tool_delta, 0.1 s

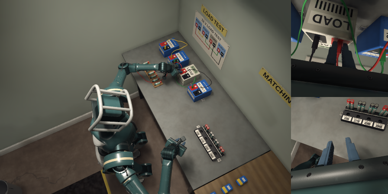R 106 1250 390, 39 75 53, 81 0 -59, 30. L 159 1368 1005, 67 68 30, -41 0 91, 13. Base. Camera 1471, -8 87 49, 100 9 0

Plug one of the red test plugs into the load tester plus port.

R500500500 L499500498500500500517 B500500500
